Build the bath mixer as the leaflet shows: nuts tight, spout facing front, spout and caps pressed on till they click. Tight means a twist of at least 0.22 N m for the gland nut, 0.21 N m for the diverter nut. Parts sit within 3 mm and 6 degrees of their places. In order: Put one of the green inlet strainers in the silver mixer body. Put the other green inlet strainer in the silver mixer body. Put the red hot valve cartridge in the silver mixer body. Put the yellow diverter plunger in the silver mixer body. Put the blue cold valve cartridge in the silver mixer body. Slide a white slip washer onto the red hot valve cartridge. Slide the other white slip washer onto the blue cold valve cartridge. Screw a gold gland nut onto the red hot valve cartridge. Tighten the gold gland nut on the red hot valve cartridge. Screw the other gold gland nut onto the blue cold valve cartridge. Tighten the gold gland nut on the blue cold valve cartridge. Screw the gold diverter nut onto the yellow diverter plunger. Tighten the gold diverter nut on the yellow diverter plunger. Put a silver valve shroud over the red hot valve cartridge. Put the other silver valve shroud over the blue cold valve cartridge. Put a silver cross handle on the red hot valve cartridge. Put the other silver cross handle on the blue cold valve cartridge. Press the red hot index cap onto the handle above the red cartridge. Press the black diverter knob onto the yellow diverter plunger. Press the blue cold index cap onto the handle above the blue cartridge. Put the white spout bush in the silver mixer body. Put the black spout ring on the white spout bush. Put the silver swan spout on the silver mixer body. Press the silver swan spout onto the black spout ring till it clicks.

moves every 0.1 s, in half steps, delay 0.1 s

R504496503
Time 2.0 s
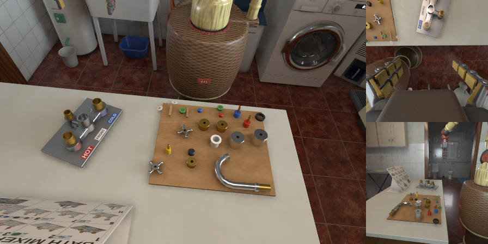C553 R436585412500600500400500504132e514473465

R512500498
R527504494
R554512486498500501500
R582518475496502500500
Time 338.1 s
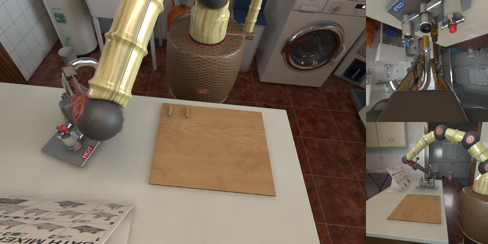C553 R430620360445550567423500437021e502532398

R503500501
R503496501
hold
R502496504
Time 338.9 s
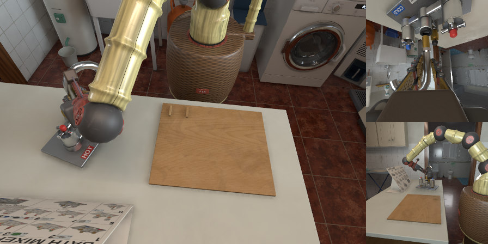C553 R430622360446551567422500437021e501533397

R500506504498502501500
R502506504
R502506504
R502506504
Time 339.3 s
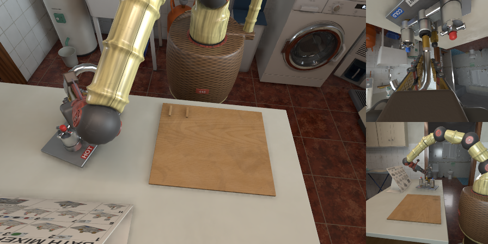C553 R429625360447551567421499438021e501534397

R501504502
R503504501
R504506503
R504506503
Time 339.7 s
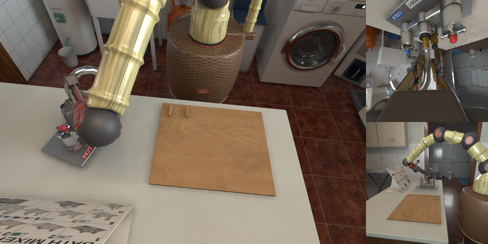C553 R429627360447551567421499438021e500535396

R502504504
R501504502
R502504504
hold
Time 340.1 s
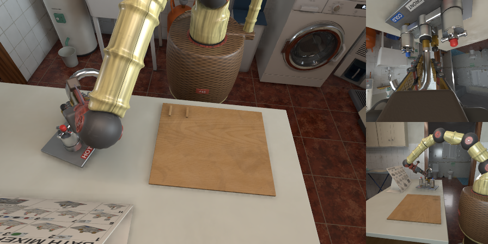C553 R429629360447551567421499438021e500536396

hold
R503494501
hold
R503496501
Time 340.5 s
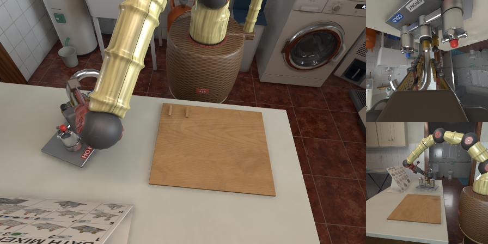C553 R429629360447551567421499438021e500537396

R504502503
R502504504
R502506504
R503506501
